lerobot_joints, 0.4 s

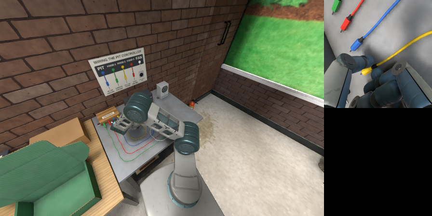R joints 28 -83 47 105 42 22 -75, 592 102 5, 50 -37 -78, -21 83 -52, 2, tips 0 -24 161, -16 0 125, 0 -3 146, 23 0 96. Torso joints 564. Base. Camera 14 131 738, 64 -27 -72, -39 -92 0
{"j1.pos": 28.1, "j2.pos": -83.0, "j3.pos": 46.9, "j4.pos": 105.2, "j5.pos": 42.2, "j6.pos": 22.2, "j7.pos": -74.8, "grip.pos": 1, "thumb_x.pos": 0.0, "thumb_y.pos": -23.7, "thumb_z.pos": 161.2, "index_x.pos": -16.1, "index_y.pos": 0.0, "index_z.pos": 124.8, "middle_x.pos": 0.0, "middle_y.pos": -3.2, "middle_z.pos": 146.2, "ring_x.pos": 22.8, "ring_y.pos": 0.0, "ring_z.pos": 95.5, "t1.pos": 564.0, "forward.pos": 0.0, "left.pos": 0.0, "turn_left.pos": 0.0}

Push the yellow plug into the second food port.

{"j1.pos": 28.9, "j2.pos": -83.1, "j3.pos": 43.2, "j4.pos": 106.5, "j5.pos": 41.4, "j6.pos": 23.2, "j7.pos": -76.8, "grip.pos": 0, "thumb_x.pos": 0.0, "thumb_y.pos": 1.1, "thumb_z.pos": 149.2, "index_x.pos": -19.0, "index_y.pos": 0.0, "index_z.pos": 121.2, "middle_x.pos": 0.0, "middle_y.pos": -14.9, "middle_z.pos": 136.6, "ring_x.pos": 23.8, "ring_y.pos": 0.0, "ring_z.pos": 98.1, "t1.pos": 563.9, "forward.pos": 0.0, "left.pos": 0.0, "turn_left.pos": 0.1}
